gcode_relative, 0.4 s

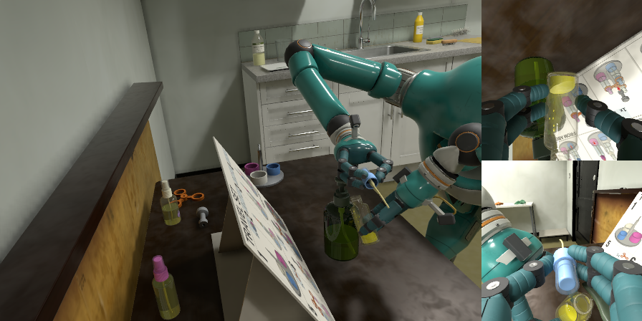R 500 1 203, 55 83 -9, 83 -55 2, 13, tips 0 -15 144, 12 15 145, -12 17 146. L 514 15 106, 44 -50 -75, 89 38 26, 28, tips 0 23 145, 12 -21 146, -12 -22 146. Base. Camera 1008 403 527, -45 -80 -39, -84 53 -11

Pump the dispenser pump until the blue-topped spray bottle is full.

T1 G91 G1 X0.1 Y0.2 Z-15.6 A0.0 B0.0 C0.0 S0.0
T1 M100 (thumb) 0.0 -2.8 2.9
T1 M100 (index) 0.0 2.0 1.0
T1 M100 (middle) 0.0 2.0 2.0
T2 G91 G1 X0.0 Y0.0 Z0.0 A0.0 B0.0 C0.0 S13.1
